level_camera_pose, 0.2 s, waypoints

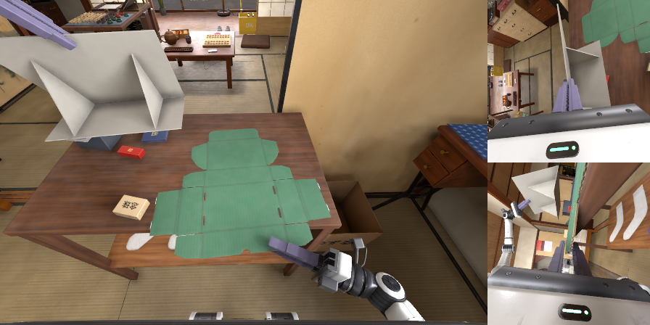R 75 516 156, -92 0 39, 0 100 0, 20. L -403 159 497, 36 79 50, 12 50 -86, 3. Base. Head 0 50. Camera 1276, 0 77 64, 100 0 0
R519629289408500539500600500020 L399540374536579550512550414003 B500500500 E500500

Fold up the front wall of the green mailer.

R518629289408500539500600500012 L399540374536578551512550414000 E499500
